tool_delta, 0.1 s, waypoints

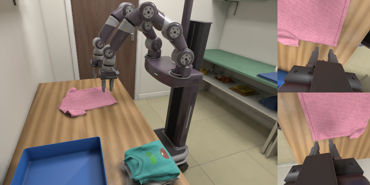R -256 437 1072, -6 100 -4, -89 -7 -45, 34. L -162 438 881, -8 100 -1, 89 7 45, 34. Base. Camera 1326, 2 45 89, 100 -5 0

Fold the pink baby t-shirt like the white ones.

R500498504500500500500 L500502504500500500500 B500500500
